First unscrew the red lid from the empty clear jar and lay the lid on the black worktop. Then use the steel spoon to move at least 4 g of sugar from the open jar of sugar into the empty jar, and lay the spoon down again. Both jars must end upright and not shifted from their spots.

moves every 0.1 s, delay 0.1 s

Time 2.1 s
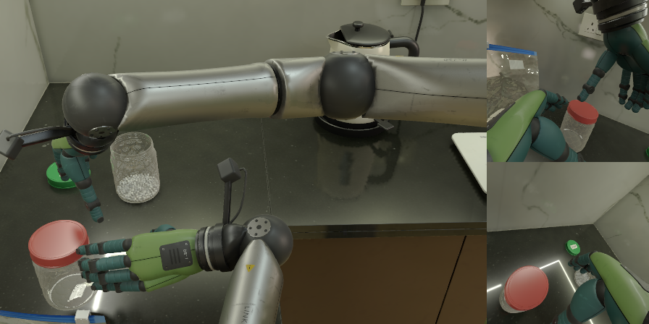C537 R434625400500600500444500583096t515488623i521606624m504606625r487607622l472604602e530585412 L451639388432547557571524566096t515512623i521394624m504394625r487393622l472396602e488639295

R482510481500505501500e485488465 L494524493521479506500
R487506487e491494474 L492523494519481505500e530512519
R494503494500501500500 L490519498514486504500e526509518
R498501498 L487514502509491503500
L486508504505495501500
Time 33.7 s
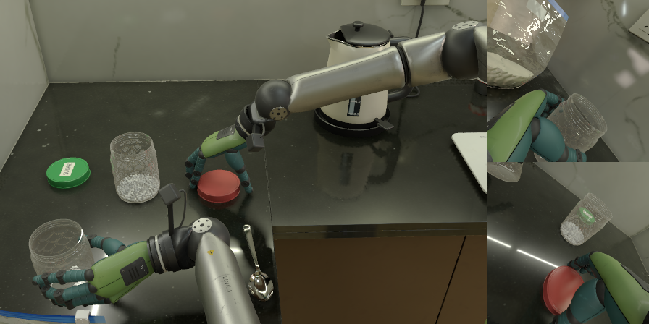C537 R483665458500600500402500519096t515489623i521602625m504606625r488606622l472603603e589593455 L426652394411521540541500591083t515500625i521398625m504404626r487404622l473405607e505640319

hold
hold
Ri500501500m500499500
Ri500499500m500498500
hold
hold
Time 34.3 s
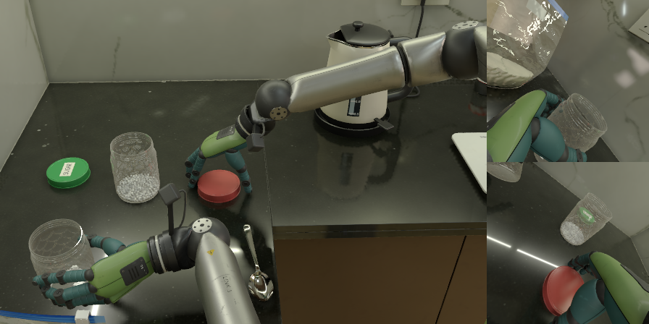C537 R483665458500600500402500519096t515490623i521604625m504605625r488604622l472603603e589593455 L426652394411521540541500591083t516500625i521398625m504404626r487405622l473405607e505640319

hold
R500495500 L500500499
R500490499 L500500498
R503483498501500502500 L501501496
R508480497503499505500t500507501i500495501m500497500r500498500l500498501 L501501495t502463497i500514503m500508499r500504500e496501494
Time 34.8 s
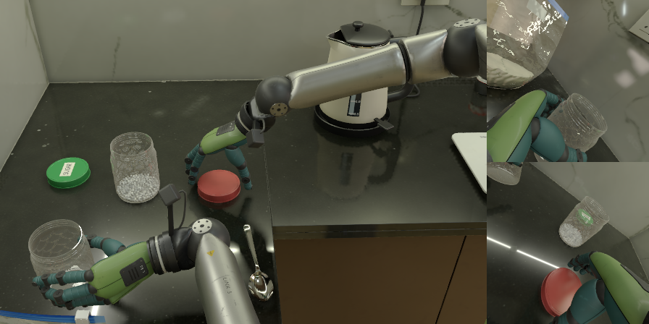C537 R483662457499600500402499519096t515490623i521603625m504604625r488604622l472603603e589592455 L426652393411521540541500591083t516500625i521398625m504404626r487405623l473405607e505641319

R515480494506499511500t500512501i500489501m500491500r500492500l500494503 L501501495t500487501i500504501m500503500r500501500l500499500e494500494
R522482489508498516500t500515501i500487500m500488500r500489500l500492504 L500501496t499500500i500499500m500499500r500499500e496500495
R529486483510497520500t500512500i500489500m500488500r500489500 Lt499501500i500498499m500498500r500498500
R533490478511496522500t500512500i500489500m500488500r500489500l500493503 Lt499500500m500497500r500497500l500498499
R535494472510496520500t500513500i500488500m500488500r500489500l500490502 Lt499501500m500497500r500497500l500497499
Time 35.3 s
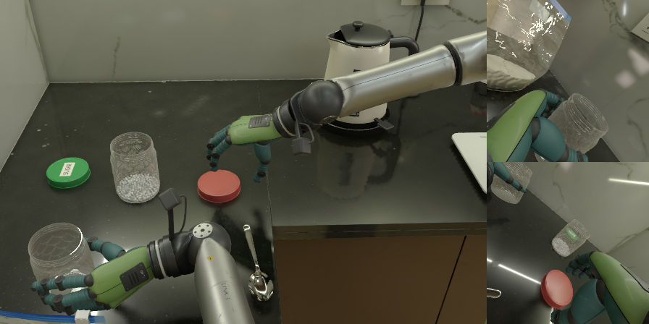C537 R493652452472595514405471513067t515507625i521588625m504590625r488591622l472595607e608592457 L427652392411521540541500591088t516503625i521397625m504403626r487404622l472404607e504641316

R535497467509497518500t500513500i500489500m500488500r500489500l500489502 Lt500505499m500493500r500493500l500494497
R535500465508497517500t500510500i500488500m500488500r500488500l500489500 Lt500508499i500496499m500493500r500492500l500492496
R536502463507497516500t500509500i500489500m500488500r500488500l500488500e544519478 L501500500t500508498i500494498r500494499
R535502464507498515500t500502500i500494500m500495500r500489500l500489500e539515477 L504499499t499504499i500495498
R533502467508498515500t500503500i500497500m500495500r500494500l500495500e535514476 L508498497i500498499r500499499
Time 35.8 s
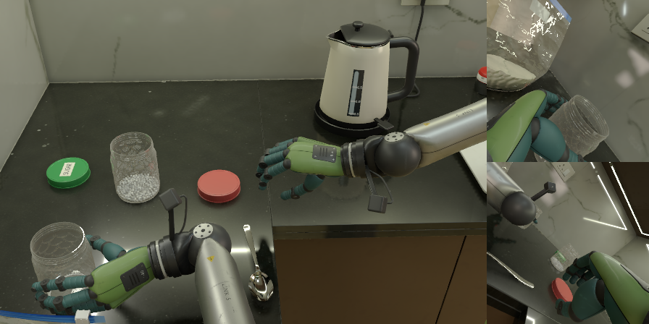C537 R511650434443578525419441501031t515524625i521569626m504571625r488572622l472576609e636604448 L427652392411521540541500591096t516512623i521395625m504395626r487394622l472396602e504641316

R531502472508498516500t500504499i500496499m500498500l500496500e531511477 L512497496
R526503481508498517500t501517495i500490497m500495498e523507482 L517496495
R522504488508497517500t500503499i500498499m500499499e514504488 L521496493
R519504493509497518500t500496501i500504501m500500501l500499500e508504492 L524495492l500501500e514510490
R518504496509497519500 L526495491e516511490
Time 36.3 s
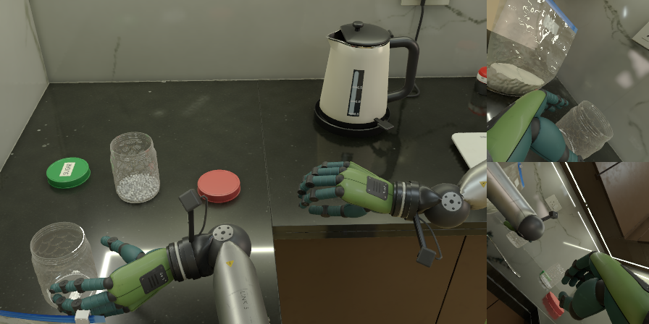C537 R525650424422553533441420487017t515532622i521563624m504567624r488568622l472570609e650608438 L436650389411521540541500591096t515513623i521398625m504394626r487394621l472395602e507644312

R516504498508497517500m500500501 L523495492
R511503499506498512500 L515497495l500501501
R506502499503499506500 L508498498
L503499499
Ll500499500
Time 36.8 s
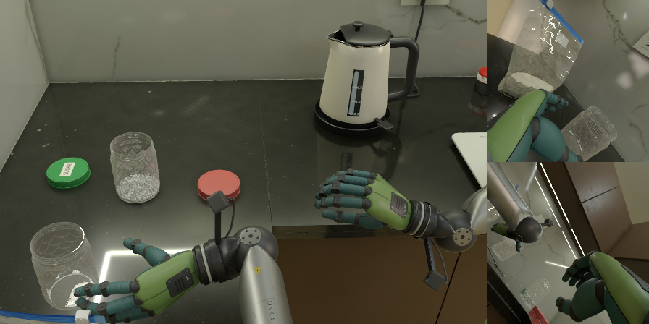C537 R531650423411530534461411476026t515526624i521567625m504568626r488568622l472570609e651611436 L445648386411521540541500591096t515513623i521398625m504394626r487394621l472397603e513648308

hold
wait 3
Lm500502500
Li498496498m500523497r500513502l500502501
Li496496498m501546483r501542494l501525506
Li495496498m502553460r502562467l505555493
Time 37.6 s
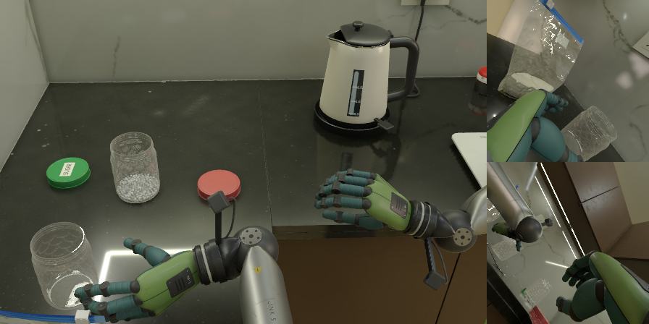C537 R531651423411530534461411476026t515526624i521567625m504568626r488568622l472570609e651611436 L445648385411521540541500591093t515513623i519398625m504410624r487403623l473400605e513648308

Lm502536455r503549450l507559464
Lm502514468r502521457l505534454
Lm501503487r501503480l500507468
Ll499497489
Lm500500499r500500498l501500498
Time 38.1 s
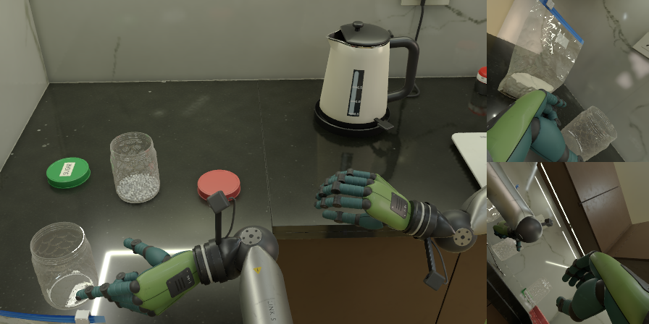C537 R531651423411530534460411476026t515526624i521567625m504568626r488568622l472570609e651611436 L445648385411521540541500591070t515513623i515398625m506456575r490461570l478461563e513648308

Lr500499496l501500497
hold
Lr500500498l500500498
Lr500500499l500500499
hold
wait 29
